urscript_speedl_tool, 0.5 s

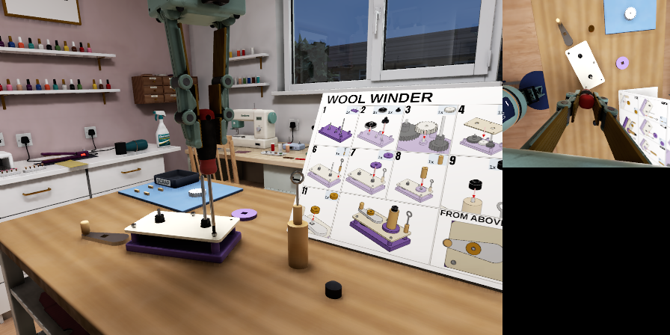R -72 51 503, 0 100 0, 80 0 60, 31. Base. Camera 270, -1 22 98, 100 4 0

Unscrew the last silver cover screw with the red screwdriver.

speedl(in_tool([-0.001, -0.004, 0.000, 0.01, -0.01, -1.53]), a=5)
rq_move(255)
set_base([0.000, 0.000, 0.000])
